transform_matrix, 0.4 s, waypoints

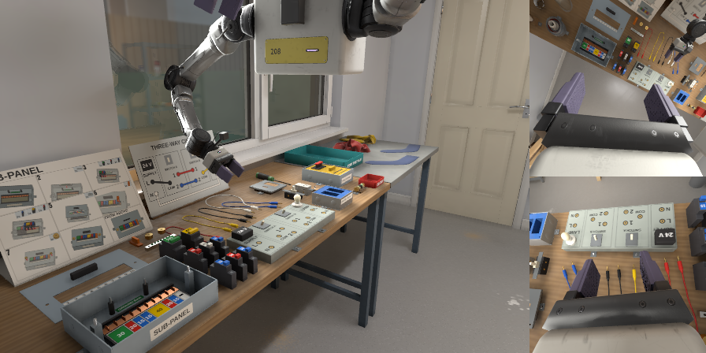R 142 -200 983, -11 82 -57, 99 13 0, 64. L 468 40 1447, 12 -43 -89, -96 -27 0, 94. Base. Camera 1057 553 1336, -79 -54 -29, -56 83 0
right matrix: -0.068 0.992 -0.105 0.142 0.565 0.125 0.815 -0.200 0.822 -0.004 -0.569 0.983; gripper: 0.064
left matrix: 0.239 -0.964 0.116 0.468 -0.861 -0.265 -0.435 0.040 0.450 0.004 -0.893 1.447; gripper: 0.094
base: 0.000 0.000 0.000

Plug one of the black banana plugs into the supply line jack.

right matrix: -0.061 0.994 -0.090 0.126 0.567 0.109 0.816 -0.219 0.821 -0.002 -0.570 0.865; gripper: 0.032
